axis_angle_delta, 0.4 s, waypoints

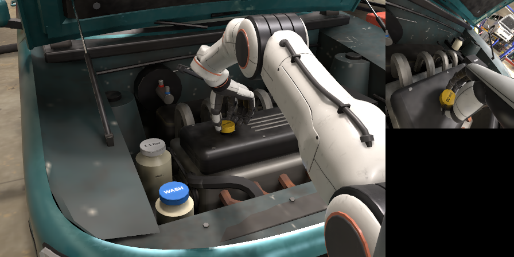R 882 -227 798, 9 1 -100, 47 -88 4, 46, tips 22 34 176, 30 101 178, 6 102 178, -18 96 173, -39 99 156. Camera -123 292 1377, 82 -33 -47, -38 -92 -2

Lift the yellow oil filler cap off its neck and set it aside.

position: -0.1 -0.1 0.1; rotation: 0.00 -0.01 1.00 24.7; gripper: 3.2; thumb: 0.3 3.4 -1.0; index: -0.1 -2.2 -0.5; middle: 0.1 -1.1 -0.3; ring: 0.0 0.0 0.0; little: 0.0 -0.1 -0.1
